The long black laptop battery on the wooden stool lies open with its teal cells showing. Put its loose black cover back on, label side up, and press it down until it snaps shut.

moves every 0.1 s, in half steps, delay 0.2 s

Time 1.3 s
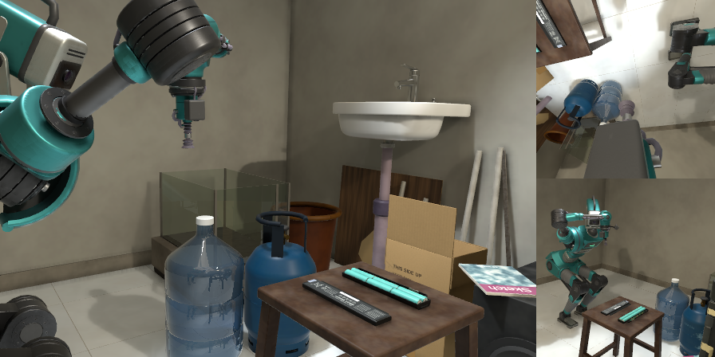C509 R464520453501600507420505440040e472481381

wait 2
R502500500502504500500
R504500498504510502500
R508502497504516502500e493496487
R512502497508522503500e488490484
R514502498509528505500e486492478
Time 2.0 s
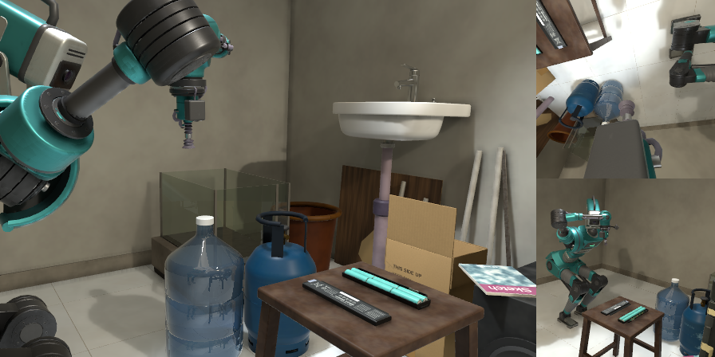C509 R464520453500600509417505444040e472481379

R519502496511534507500e487494474
R521502494515540508500e483496470
R525502493519546508500e480496463
R531500492521552512500e478498461
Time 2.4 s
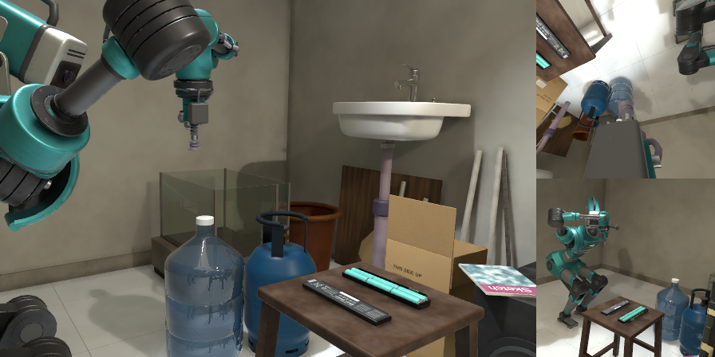C509 R469520452499598518405505469040e468479374

R535498490522558515500e479500459
R540498487526564517500e477504455
R544498485530566522500e475508453
R548496484535570524500e472512450
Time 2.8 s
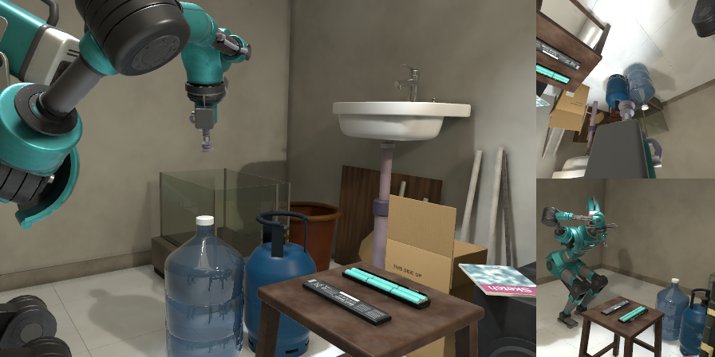C509 R475520451500594533400497507040e464479365

R553494480539574529500e472518448
R555488476542576535500e474524449
R561482475549578542500e474532447
R570474472561580549500e474542445
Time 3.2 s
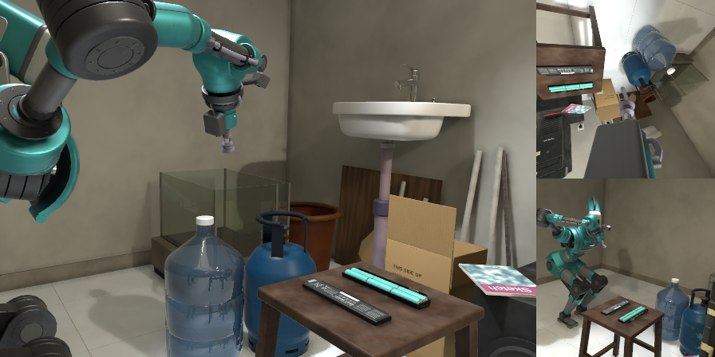C509 R488519446506580560426464557040e458483353

R578466467570582559500e480556447
R587462462578582570500e486570450
R596464457587578579500e495580459
R604474452592574587500
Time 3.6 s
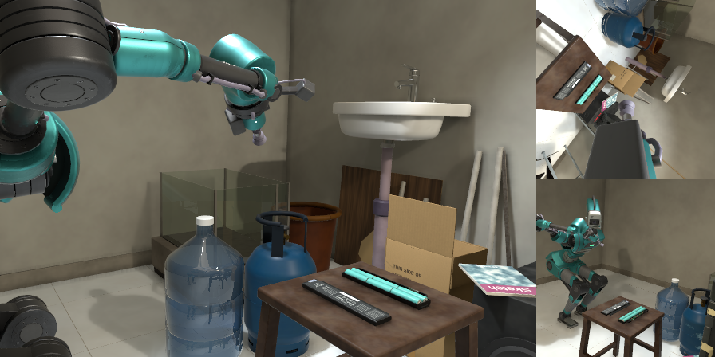C509 R502513440520553583482419556040e454496342

R608494454594568594500
R607520464591560597500
R599544481585550601500
R589566500577544602500
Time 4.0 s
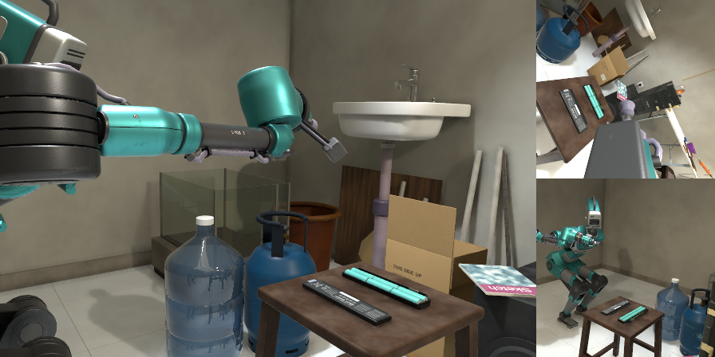C509 R525509430546514588557419483040e457515338

R576580523567540598500e548562540
R559590543557536595500e548550550
R541590559548530590500e550530556
R524594567536528587500e548516558
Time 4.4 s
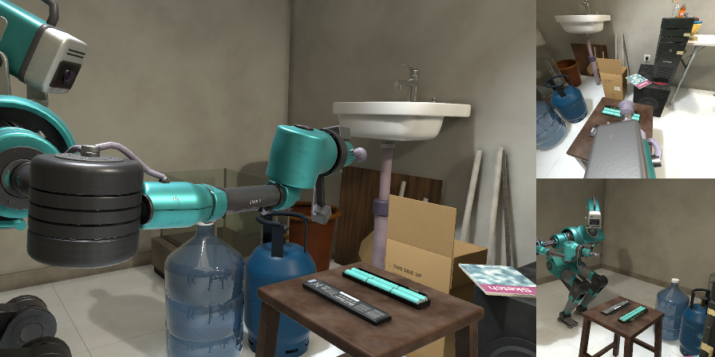C509 R544526434566513574573509433040e466528347

R510588572525528579500e545504560
R496580570516526572500e541498561
R489570563509526563500e535488559
R484562554503526557500e532482556
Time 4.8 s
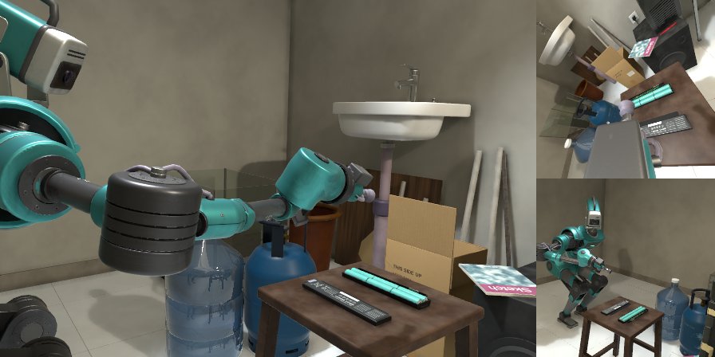C509 R547545449565539565536559428040e476530360

R481550542498526548500e526476549
R480542532493524539500e523472547
R483532522492522531500e517470540
R484526514491520525500e514472536
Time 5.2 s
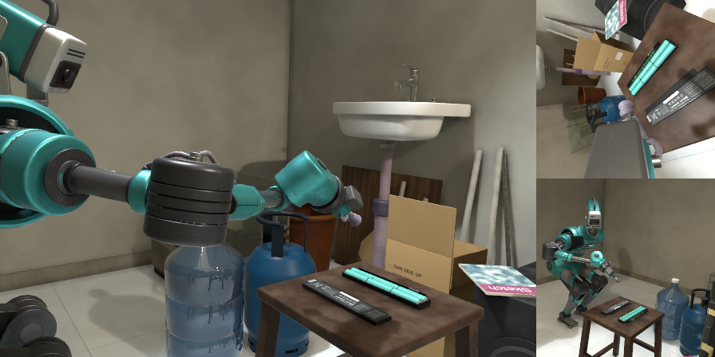C509 R544556458558560555502566425040e482525371

R487520509491518521500e509476527
R490512503492516515500e507480523
R494508501493512509500e504484517
R496504502495508505500e504490515
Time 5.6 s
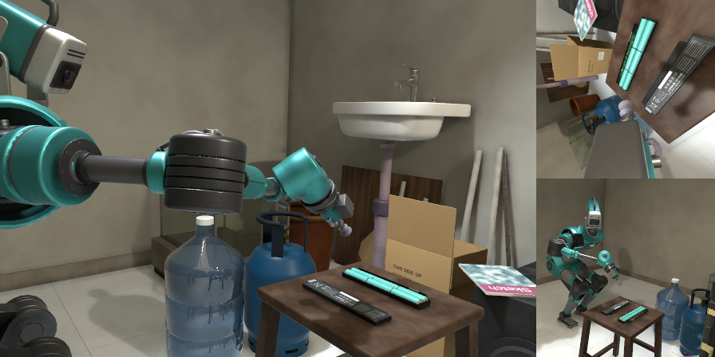C509 R541562461553573542479560423040e484520377

R498502500498504504500
hold
hold
hold
